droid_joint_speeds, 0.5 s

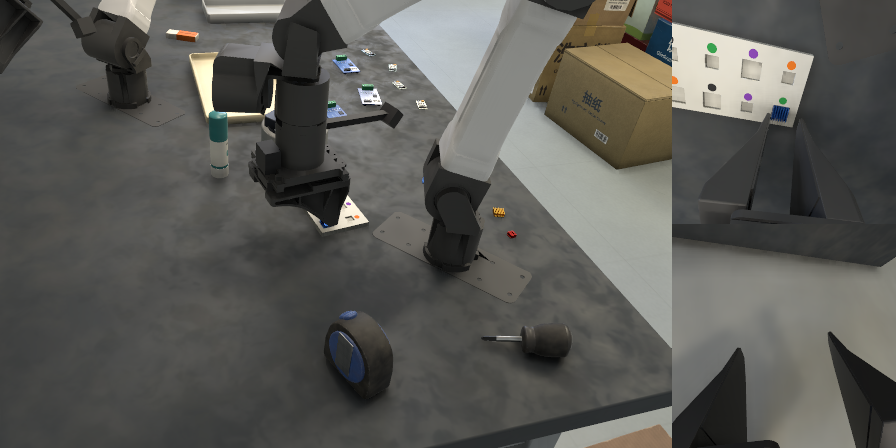R joints 7 -44 137 34 85 11, 308 -246 163, 78 18 -60, -8 98 20, 75. L joints 59 -12 137 56 91 31, 124 152 29, 0 2 -100, 47 88 2, 25. Camera 668 498 511, -67 -41 -61, -57 81 8

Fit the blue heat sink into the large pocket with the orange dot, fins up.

[0.00, 0.00, 0.00, 0.00, 0.00, 0.00, 0.00, 0.01, 0.00, 0.03, -0.04, -0.01, -0.01, 0.70]
